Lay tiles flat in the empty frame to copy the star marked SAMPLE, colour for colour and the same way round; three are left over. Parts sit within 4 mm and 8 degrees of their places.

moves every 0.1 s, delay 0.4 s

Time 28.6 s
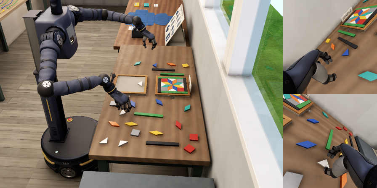C536 R473769579499600500595501470037t515521624i524573625m506573625r490540566l478539559e378713550 L515748749501600500405501532042t515482624i524425625m506425625r490460566l478461559e425704801

R500504500
hold
R500504500
Rt500499501
hold
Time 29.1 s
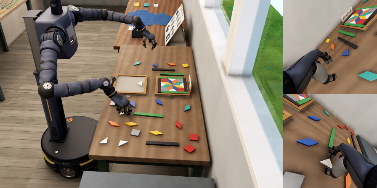C536 R474773579500600500595500470037t515521624i524573625m506573625r490540566l478539559e378715551 L515748749501600500405501532042t515482624i524425625m506425625r490460566l478461559e425704801

R499504500
hold
R499503500
R499502500
hold
Rt500498500
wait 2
Rt500505500i500496500m500496500
hold
Ri500496500m500496500
Rt500506499i500496500m500496500
Ri500496500m500496500
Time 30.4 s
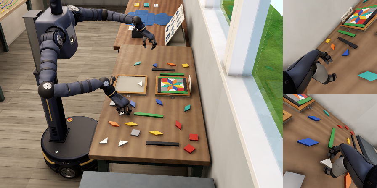C536 R474773579500600500595500470037t515521624i524573625m506573625r490540566l478539559e378715551 L515748749501600500405501532042t515482624i524425625m506425625r490460566l478461559e425704801

Rt500505500i500496500m500496500
Ri500496500m500496500
Rt500504500i500496500m500496500
Rt500499500i500495500m500501500
Rt500504499i500499500m500499500r500500499
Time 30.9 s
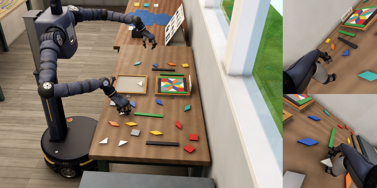C536 R473773579500600500595500470024t515527624i524566625m506566625r490540566l478539559e378715551 L515748749501600500405501532042t515482624i524425625m506425625r490460566l478461559e425704801

Rt501507498i499499499m500498499r500500497l501501498
hold
Rt501508498i499498499m500497499r500500497l501501497
Ri500497499r500500497
Rt500506499r500500497l500500498
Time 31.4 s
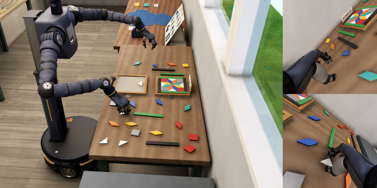C536 R473773579500600500595500470022t515527624i524563626m506564625r490540565l478539559e378715551 L515748749501600500405501531042t515482624i524425625m506425625r490460566l478461559e425704801

Rr500500497l500500498
hold
R500498500
R500490500r500501499l500501499
R500483504
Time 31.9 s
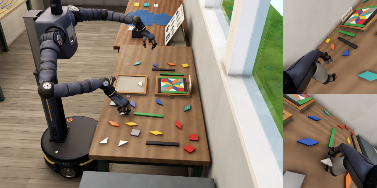C536 R473773579500600500595500470021t515528624i524564625m506564625r490540561l479540555e378715551 L515748749501600500405501532042t515482624i524425625m506425625r490460566l478461559e425704801

R499481511500499500500
R498483523500498500500
R497488536500497500500
R495495548500496500500
R494498555500495500500
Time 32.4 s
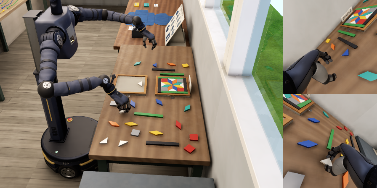C536 R473767581500600500595500470020t515528624i524564625m506564625r490541559l478541554e378713551 L515748749501600500405501532042t515482624i524425625m506425625r490460566l478461559e425704801

R493499559500494500500
R493500560500494500500
R493502560500495500500e527526528
R494504559500495501500
R494506559500495501500
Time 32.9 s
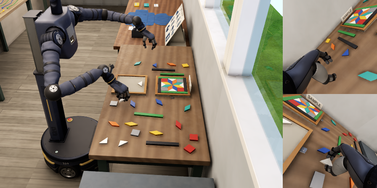C536 R470763606500600500597500478020t515528624i524564625m506564625r490541559l478541554e386725558 L515748749501600500405501531042t515482624i524425625m506425625r490460566l478461559e425704801

R493508559500494500500
R493508555500495500500
R494508549501496500500
R496506538501497500500
R497505525500497500500e512505517
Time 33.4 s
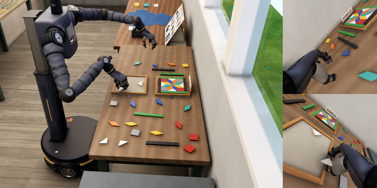C536 R467765638500600500599500487020t515528624i524564625m506564625r490541559l478541554e399739576 L515749749501600500405501531042t515482624i524425625m506425625r490460566l478461559e425704801

R498504515
R499503507
R500502503
hold
hold
